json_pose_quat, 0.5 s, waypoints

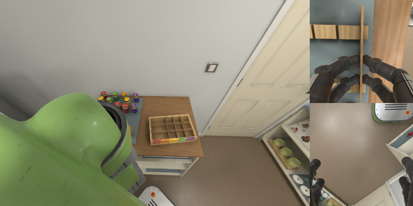R 379 -370 1065, 0 0 -100, 0 100 0, 126, tips 18 -74 147, 18 74 147, -18 74 147, -18 -74 147. L 132 560 915, 0 0 -100, -78 -63 0, 0, tips 19 8 147, 18 -9 147, -18 -8 147, -18 8 147. Base. Head 42 47. Camera 90 54 1670, 51 46 -73, 67 -74 0
{"right": {"position": [0.379, -0.370, 1.065], "rotation": [0.001, 0.000, -1.000, 0.000], "gripper": 0.126, "thumb": [0.018, -0.074, 0.147], "index": [0.018, 0.074, 0.147], "middle": [-0.018, 0.074, 0.147], "ring": [-0.018, -0.074, 0.147]}, "left": {"position": [0.132, 0.560, 0.915], "rotation": [0.001, -0.902, 0.432, 0.000], "gripper": 0.000, "thumb": [0.019, 0.008, 0.147], "index": [0.018, -0.009, 0.147], "middle": [-0.018, -0.008, 0.147], "ring": [-0.018, 0.008, 0.147]}, "base": [0.000, 0.000, 0.000], "head": [0.733, 0.822]}

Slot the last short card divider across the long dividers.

{"right": {"position": [0.379, -0.369, 1.065]}, "left": {"position": [0.132, 0.560, 0.937], "rotation": [0.001, -0.902, 0.431, 0.000], "thumb": [0.019, -0.014, 0.134], "index": [0.018, 0.022, 0.128], "middle": [-0.018, 0.023, 0.127], "ring": [-0.018, -0.021, 0.128]}, "head": [0.730, 0.821]}
